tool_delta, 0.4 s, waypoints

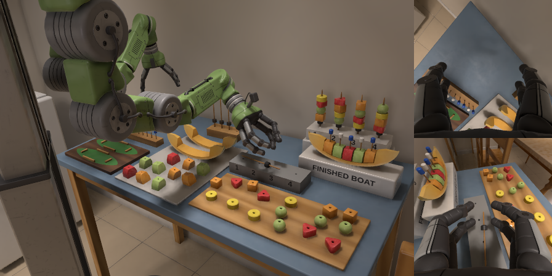R 144 467 912, 52 58 -63, -78 0 -63, 30, tips 18 -23 147, 18 23 147, -18 23 147, -18 -23 147. L -228 409 1408, 8 98 19, 99 -10 7, 126, tips 18 74 147, 18 -74 147, -18 -74 147, -18 74 147. Base. Camera 583, -3 43 90, 100 8 0

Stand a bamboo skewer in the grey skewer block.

R458500529503500498501i500500500m500500500r500500500 L500500500 B500500500
